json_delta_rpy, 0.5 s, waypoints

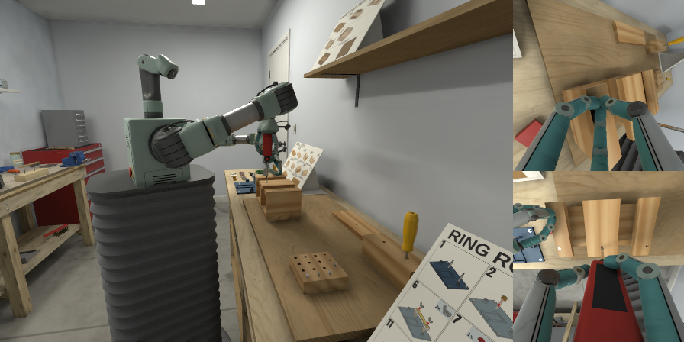R 490 -8 292, -2 3 -100, -80 -60 0, 33, tips 0 -20 144, 28 1 143, -20 17 146. L 618 75 161, 4 -72 -70, 3 -69 72, 0, tips 0 10 146, 6 -2 144, -8 -1 146. Base. Camera -116 -954 462, 49 84 -22, 86 -50 -1

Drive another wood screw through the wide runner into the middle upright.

{"right": {"position": {"x": 0.8, "y": -0.1, "z": -16.6}, "rotation": {"roll": 0.1, "pitch": 0.5, "yaw": -0.2}, "grip": 0.13, "thumb": {"thumb_x": 0.0, "thumb_y": 35.7, "thumb_z": -26.9}, "index": {"index_x": -48.1, "index_y": -11.8, "index_z": -36.0}, "middle": {"middle_x": 43.8, "middle_y": -31.1, "middle_z": -46.0}}, "left": {"position": {"x": 1.0, "y": 0.3, "z": -3.8}, "rotation": {"roll": 0.2, "pitch": 0.3, "yaw": 0.1}, "thumb": {"thumb_x": 0.0, "thumb_y": -3.4, "thumb_z": -1.0}, "index": {"index_x": -1.8, "index_y": -2.1, "index_z": 0.1}, "middle": {"middle_x": 2.9, "middle_y": -0.8, "middle_z": -1.1}}, "base": {"forward": 0.0, "left": 0.1, "turn_left": 0.0}}
